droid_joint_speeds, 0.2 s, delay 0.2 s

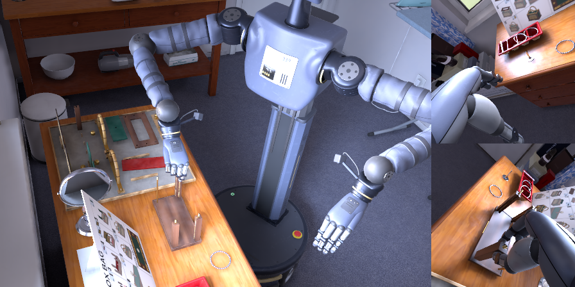R joints 69 47 -89 108 67 -42 5, 500 -92 124, 4 1 -100, 51 86 3, 6, tips 15 31 124, 16 60 125, 6 45 63, -10 42 57, -22 41 51. L joints 46 94 -57 117 76 -44 20, 461 419 223, 0 0 -100, -99 17 0, 96, tips 15 12 123, 21 -106 124, 4 -106 125, -13 -107 122, -28 -104 102. Torso joints 761. Base. Camera 1311 552 1202, -63 -40 -67, -60 79 9

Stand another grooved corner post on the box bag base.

[0.05, -0.08, -0.02, -0.15, 0.27, -0.10, -0.13, 1.00, 0.000, 0.000, 0.000, 0.000, 0.000, 0.000, 0.000, 0.000, 0.000, 0.000, 0.000, 0.000, 0.000, 0.000, 0.000, 0.00, -0.01, 0.00, -0.01, 0.00, 0.00, 0.00, 0.00, 0.000, 0.000, 0.000, 0.000, 0.000, 0.000, 0.000, 0.000, 0.000, 0.000, 0.000, 0.000, 0.000, 0.000, 0.000, 0.000, 0.000, 0.000, 0.00]
